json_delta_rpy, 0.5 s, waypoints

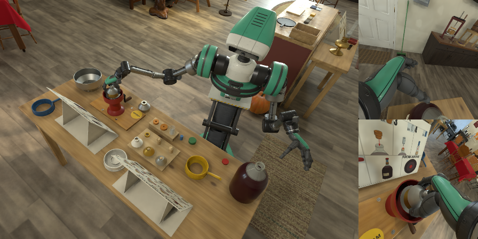R 268 -746 187, -3 1 -100, 26 -97 -1, 60, tips 15 7 125, 24 84 125, 6 81 125, -10 41 62, -21 40 56. L 498 353 340, 79 -14 -59, -17 -99 0, 96, tips 15 12 123, 21 -106 124, 4 -106 125, -13 -107 122, -28 -104 102. Base. Camera 1197 -58 1182, -65 -15 -74, -32 94 9

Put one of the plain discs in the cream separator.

{"right": {"position": {"x": 0.0, "y": -0.1, "z": -2.0}, "rotation": {"roll": -0.5, "pitch": -1.0, "yaw": 0.0}, "grip": 0.68, "thumb": {"thumb_x": -0.1, "thumb_y": -3.4, "thumb_z": 0.0}, "index": {"index_x": 0.1, "index_y": 3.0, "index_z": 0.0}, "middle": {"middle_x": 0.0, "middle_y": 3.5, "middle_z": 0.0}, "ring": {"ring_x": -0.1, "ring_y": 0.2, "ring_z": -0.3}, "little": {"little_x": 0.0, "little_y": -0.5, "little_z": 0.4}}, "left": {"position": {"x": 0.1, "y": 0.1, "z": 0.0}}, "base": {"forward": 0.0, "left": 0.1, "turn_left": 0.0}}
